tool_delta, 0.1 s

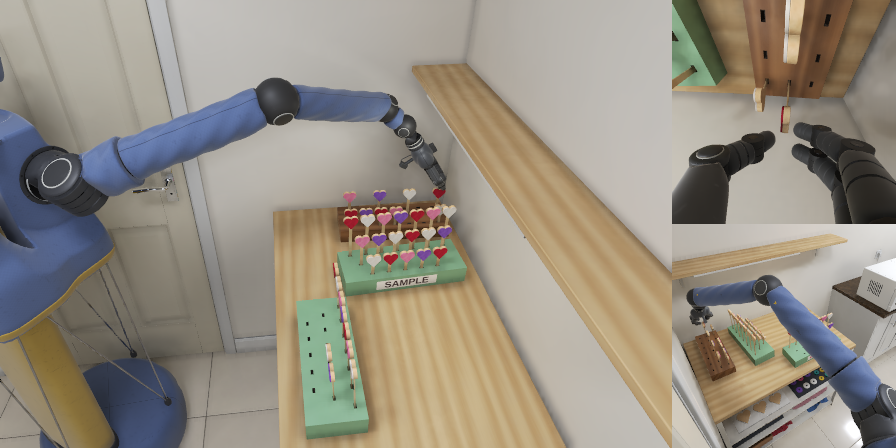R 370 922 1441, 55 83 3, -8 1 100, 22, tips 0 -23 176, 15 21 178, -15 21 178. Base. Camera 1119, 0 61 79, 100 0 0

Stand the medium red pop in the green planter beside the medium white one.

R499502501500499500501t500501500i500500500m500500500 B500500500
